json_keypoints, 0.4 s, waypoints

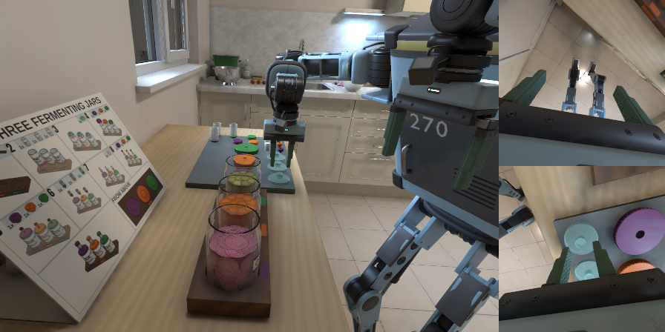R 351 -285 81, 1 0 -100, 92 -40 1, 35. L 336 106 244, 0 0 -100, 0 -100 0, 110. Base. Camera 725 355 396, -36 -84 -41, -93 37 5
{"right": {"points": [350.2, -284.9, 200.8, 325.8, -273.6, 80.6, 376.8, -295.6, 81.0]}, "left": {"points": [335.5, 106.9, 364.3, 335.7, 41.5, 244.5, 336.1, 171.5, 244.1]}, "base": [0.0, 0.0, 0.000]}

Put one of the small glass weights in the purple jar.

{"right": {"points": [349.0, -285.6, 163.4, 324.4, -274.4, 43.2, 375.3, -296.5, 43.5]}, "left": {"points": [335.7, 107.0, 364.2, 335.9, 41.7, 244.4, 336.3, 171.7, 244.0]}}
